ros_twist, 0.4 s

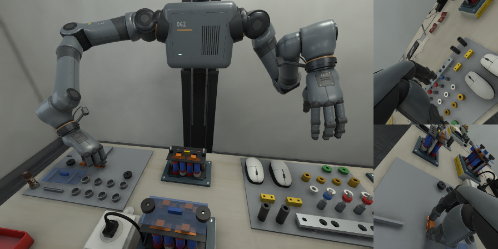R 486 -335 767, 0 0 -100, 39 92 -1, 3, tips 16 33 124, 25 60 125, 6 44 69, -13 40 61. L 438 346 946, -13 27 -96, -98 11 16, 96, tips 17 13 122, 29 -106 123, 6 -107 125, -18 -107 121. Base. Camera 885 39 1190, -85 -10 -52, -11 99 -2

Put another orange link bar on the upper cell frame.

right_twist: {linear: {x: -0.007, y: 0.079, z: 0.101}, angular: {x: 0.00, y: 0.00, z: 0.00}}
right_gripper: {position: 0.000}
right_thumb: {thumb_x: 0.000, thumb_y: 0.000, thumb_z: 0.000}
right_index: {index_x: 0.000, index_y: 0.000, index_z: 0.000}
right_middle: {middle_x: 0.000, middle_y: 0.000, middle_z: -0.002}
right_ring: {ring_x: 0.000, ring_y: 0.003, ring_z: -0.003}
left_twist: {linear: {x: 0.000, y: 0.000, z: 0.000}, angular: {x: 0.00, y: 0.00, z: 0.00}}
left_gripper: {position: 0.096}
left_thumb: {thumb_x: 0.000, thumb_y: 0.000, thumb_z: 0.000}
left_index: {index_x: 0.000, index_y: 0.000, index_z: 0.000}
left_middle: {middle_x: 0.000, middle_y: 0.000, middle_z: 0.000}
left_ring: {ring_x: 0.000, ring_y: 0.000, ring_z: 0.000}
cmd_vel: {linear: {x: 0.000, y: 0.000}, angular: {z: 0.000}}
